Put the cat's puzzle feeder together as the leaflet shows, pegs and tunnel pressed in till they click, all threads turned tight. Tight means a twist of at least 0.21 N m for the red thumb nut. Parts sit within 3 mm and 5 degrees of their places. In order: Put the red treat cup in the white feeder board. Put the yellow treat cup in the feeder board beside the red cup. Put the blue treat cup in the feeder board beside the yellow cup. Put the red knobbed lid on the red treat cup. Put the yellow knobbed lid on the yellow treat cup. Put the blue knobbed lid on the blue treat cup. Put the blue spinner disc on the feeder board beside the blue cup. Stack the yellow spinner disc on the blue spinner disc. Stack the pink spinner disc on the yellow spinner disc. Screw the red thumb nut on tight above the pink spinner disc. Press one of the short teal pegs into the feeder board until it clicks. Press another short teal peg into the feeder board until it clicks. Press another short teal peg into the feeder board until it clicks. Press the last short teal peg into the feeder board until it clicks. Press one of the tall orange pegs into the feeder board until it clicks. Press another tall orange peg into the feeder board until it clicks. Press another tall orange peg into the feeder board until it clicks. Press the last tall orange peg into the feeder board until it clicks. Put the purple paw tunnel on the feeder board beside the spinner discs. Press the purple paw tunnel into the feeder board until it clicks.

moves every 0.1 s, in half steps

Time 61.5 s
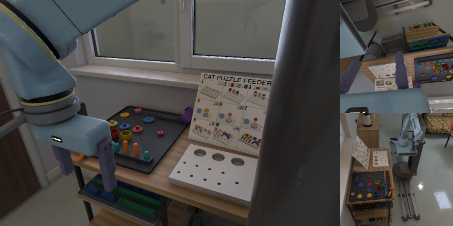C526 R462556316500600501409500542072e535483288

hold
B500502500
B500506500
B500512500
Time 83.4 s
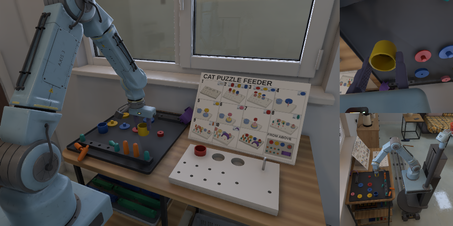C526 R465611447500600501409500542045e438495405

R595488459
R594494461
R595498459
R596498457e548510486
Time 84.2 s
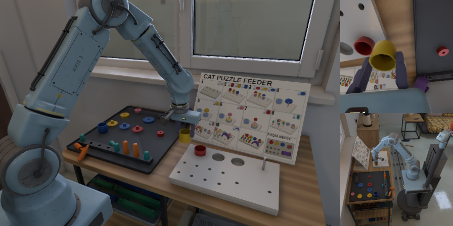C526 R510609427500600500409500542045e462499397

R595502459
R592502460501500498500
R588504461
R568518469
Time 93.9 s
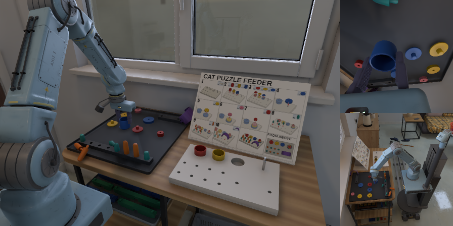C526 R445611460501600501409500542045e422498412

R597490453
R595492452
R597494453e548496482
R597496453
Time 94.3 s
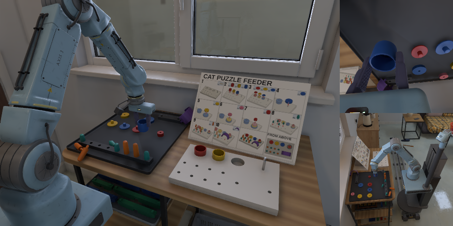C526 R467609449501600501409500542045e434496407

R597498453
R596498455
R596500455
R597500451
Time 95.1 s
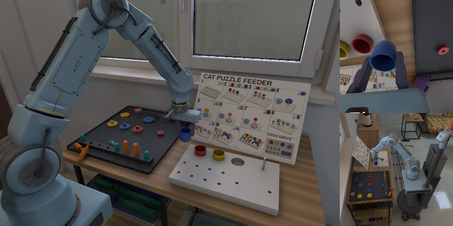C526 R510609428501600500409500542045e460499398

R594502454
R597502453
R597502451
R599500452
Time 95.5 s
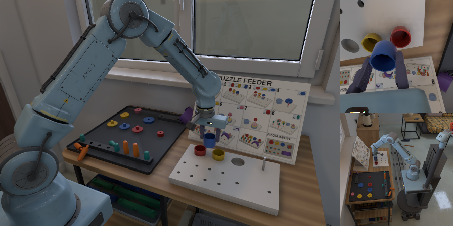C526 R531609418500600500409500542045e473505393

R596500455
R594504454
R577518462
R560532471
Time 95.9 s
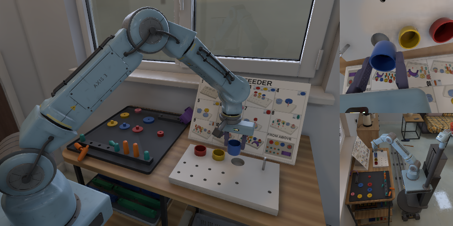C526 R550612409501600500409500542045e485513388

R532538485
R510532495
R500518500
R500506500
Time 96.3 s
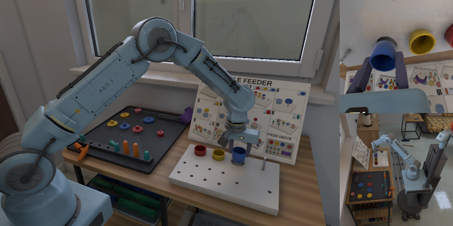C526 R553617408501600500409501542045e490518388

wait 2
R498502499
R498506499
R498510499
R500512500
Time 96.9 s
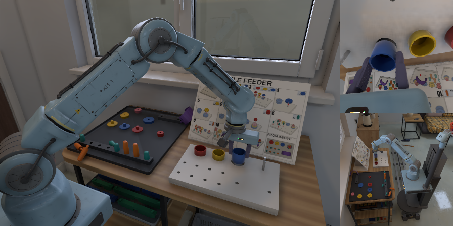C526 R553619407501600500409501542045e490519388

R500512500
R500508500
R500506500
R500506500
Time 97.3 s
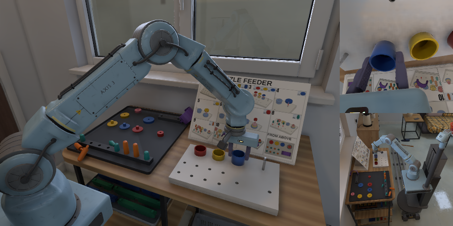C526 R553621407501600500409501542045e491520388

R500508500
R500510500
R500510500
R500510500
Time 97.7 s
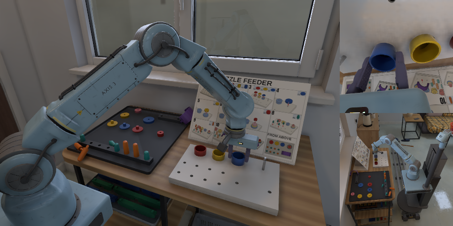C526 R553623407501600500409501542045e492521388

R500512500
hold
R500502500
hold
hold
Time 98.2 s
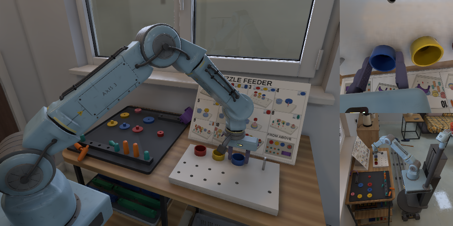C526 R553624407501600500409501542045e492522389

R500502500500500500510
hold
hold
hold
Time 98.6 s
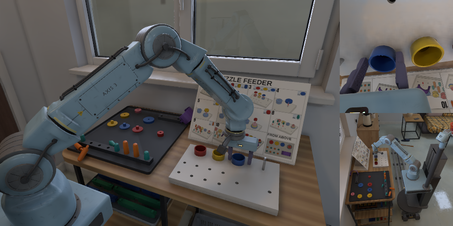C526 R553625407501600500409501542055e492522389

R500498500
R497496501
R495490503
R495476503
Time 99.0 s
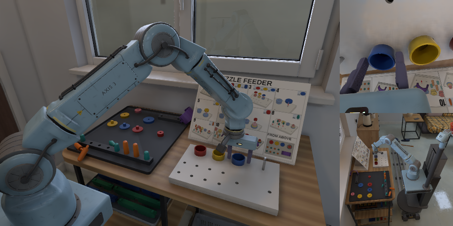C526 R552624408501600500409501542055e492521389

R490466505
R471466520e468472515
R446474537
R424484554
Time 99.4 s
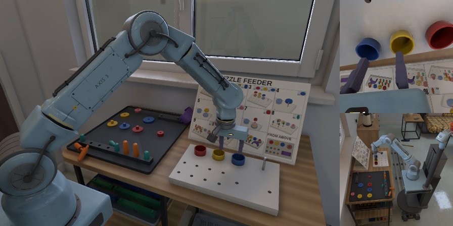C526 R543616414501600500409501542055e485515391

R416490559500500500475
R410494564
R411494562
R409494561
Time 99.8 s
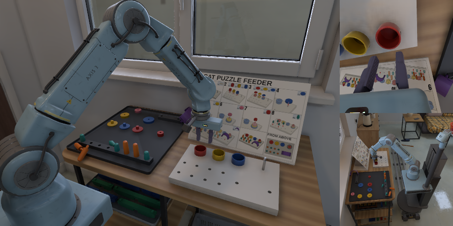C526 R526615426501600500409501542035e473508398

R409494563
R409498563
R413498563
R411500562497500501500
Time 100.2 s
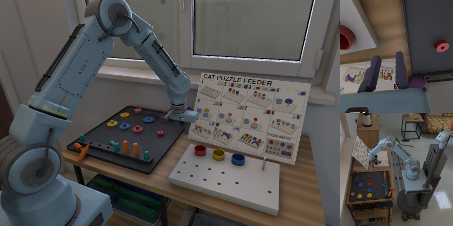C526 R504614441501600500409501542030e460505405

R409500563
R409500563
R411500562
R411502562
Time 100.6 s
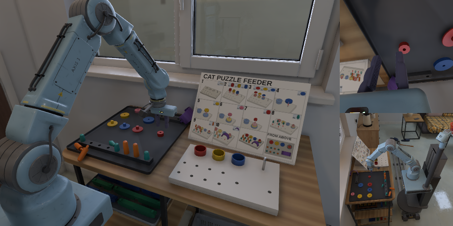C526 R483614455501600500409501542030e448504412

R411504562
R411504562
R411506562e439514533
R419506558
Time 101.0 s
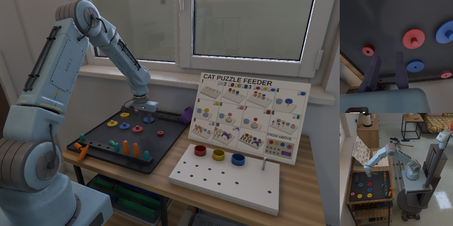C526 R466615467501600500409501542030e435506419

R430510549
R454518532
R479522514
R494512505
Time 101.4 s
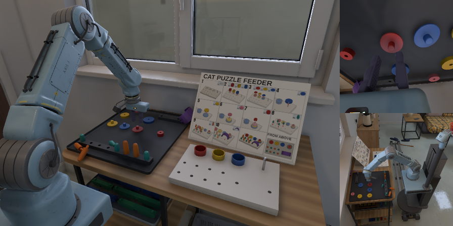C526 R456619475501600500409501542030e428510424

hold
hold
hold
R500516500
R500532500
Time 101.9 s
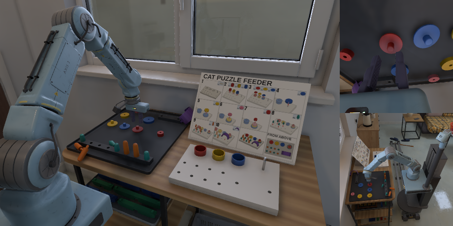C526 R455619475501600500409501542030e429511425

R500538500
R500534500
R505522497
R509510497502500501500
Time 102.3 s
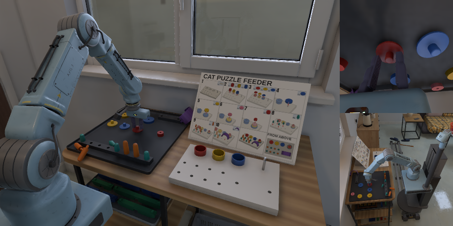C526 R455627475501600500409501542030e430515428

R508502496
hold
hold
R500500500500500500470
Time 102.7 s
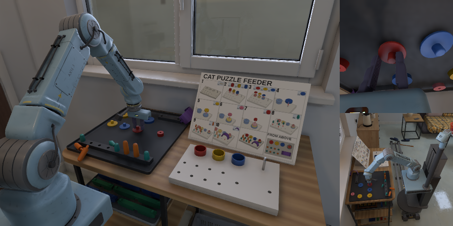C526 R457628474501600501409500542030e431515427

hold
hold
hold
hold
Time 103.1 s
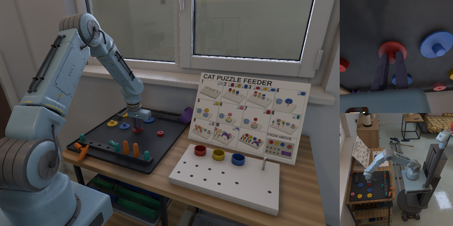C526 R457628474501600501409500542014e431515427

hold
hold
hold
R503486499
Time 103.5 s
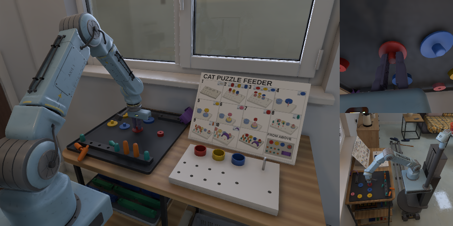C526 R457628474501600500409500542013e431515427

R508474496
R525470481
R545476464
R565478447
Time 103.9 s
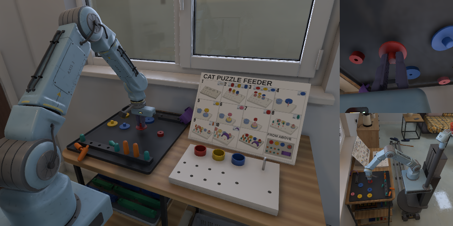C526 R462622470501600501409500542013e434510423

R576478440
R581480437
R579482437
R579482437
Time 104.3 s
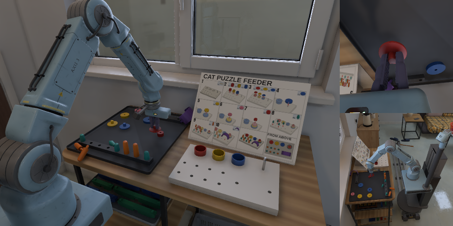C526 R482617455501600501409500542013e445505415

R582484434498500499500
R583484436
R583486436
R581488437
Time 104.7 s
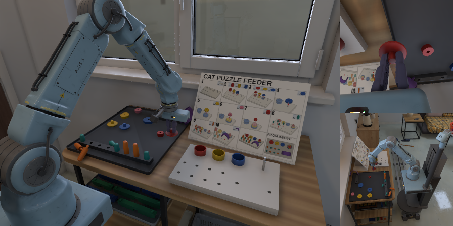C526 R500614440501600500409501542013e456503406

R581490436
R581492436501500498500
R579494437e541504469
R571496443e538508474
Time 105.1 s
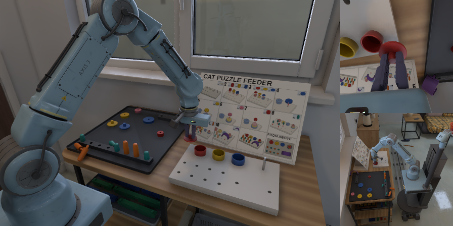C526 R518612426501600500409501542013e466503398

R559500454
R539512470
R516522488
R503516497
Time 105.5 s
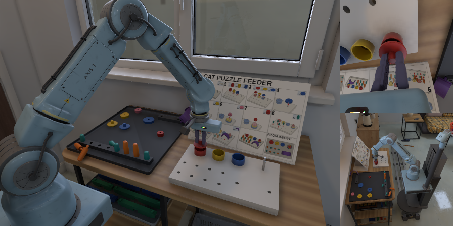C526 R525615421501600500409501542013e472506396

R501506498
hold
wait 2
R500504500
R500508500
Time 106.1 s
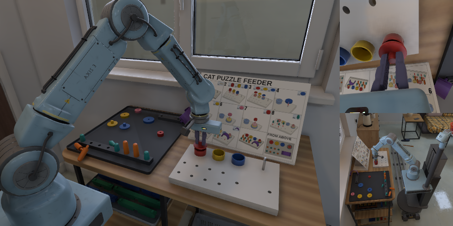C526 R525616420501600500409501542013e473506396

R500510500
R500510500
R500510500
R500510500
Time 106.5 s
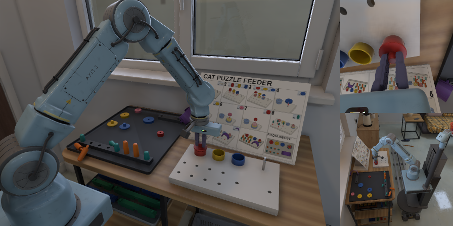C526 R525618420501600500409501542013e474508396

hold
R498502499
hold
hold
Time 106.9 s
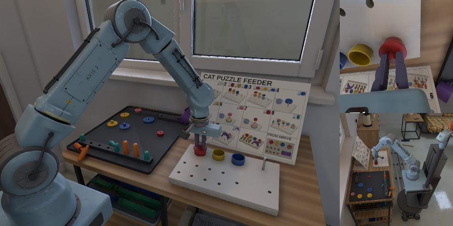C526 R524619420501600500409501542013e474508397

hold
R500502500500500500510
hold
hold
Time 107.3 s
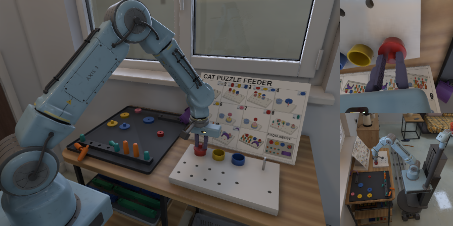C526 R524619420501600500409501542023e474508397

hold
R500498500
R497496501
R495492503
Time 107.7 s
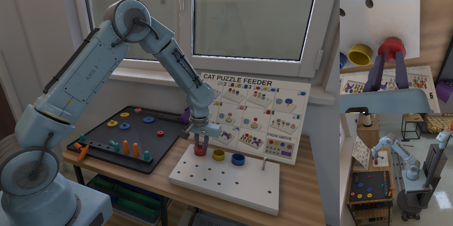C526 R524619420501600500409501542023e474508397

R497480503
R494470505
R476470517
R452480531
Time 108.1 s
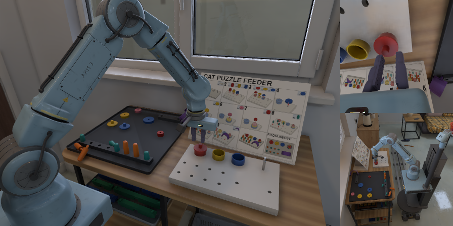C526 R521613422501600500409501542023e470504396

R433488546
R420494554500500500506
R412496560
R414498559
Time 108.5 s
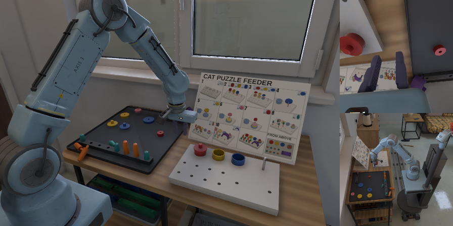C526 R502611435502600500409501542029e459501401

R414500559
R414500559
R412500558
R414500559
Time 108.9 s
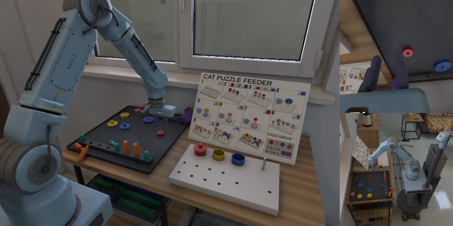C526 R483611448502600500409501542029e447500408

R414502559
R411504562
R412504560499500502500
R412504560e442514532
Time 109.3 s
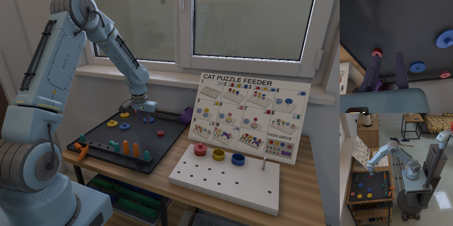C526 R466612460501600500409501542029e435501414

R412506560
R414506561
R414508559
R414508559
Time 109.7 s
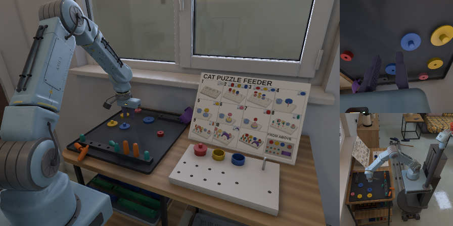C526 R447613473501600500409501542029e423505420

R412508558
R414510559
R420512554
R430512547500500500500
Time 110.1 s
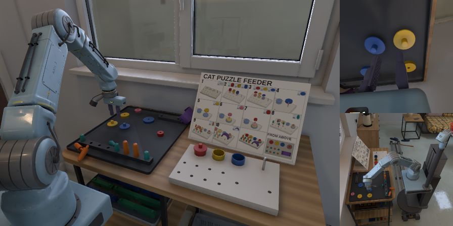C526 R426616488501600500409501542029e412512426

R454516532
R481522515
R494516505
hold
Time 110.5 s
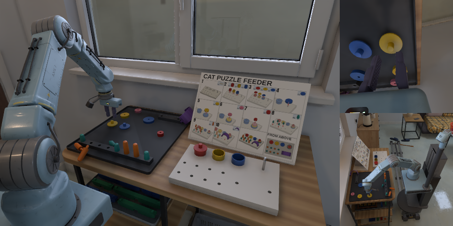C526 R421619491501600500409501542029e408516429

hold
hold
hold
R500516500
R500530500
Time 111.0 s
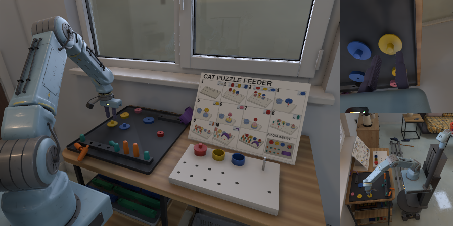C526 R421621491501600500409501542029e408517430

R500538500
R503534499
R507522498
R509510497
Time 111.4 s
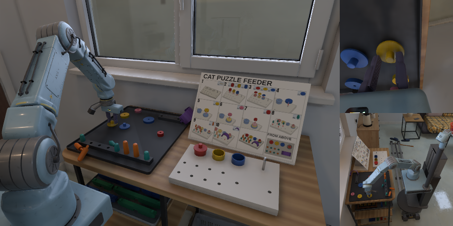C526 R422627491501600500409501542029e409521432

R508504496
hold
hold
R500500500502500501471
hold
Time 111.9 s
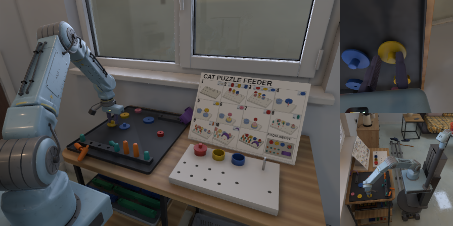C526 R423628490501600501409500542029e410521432

R500500500500500500500
hold
hold
hold
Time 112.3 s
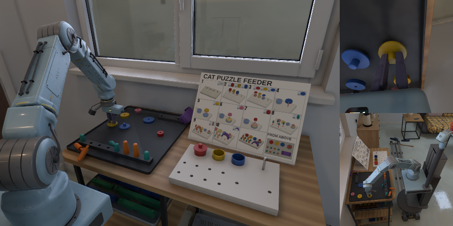C526 R423628490501600501409500542013e410521432

hold
hold
R500484500
R503466497
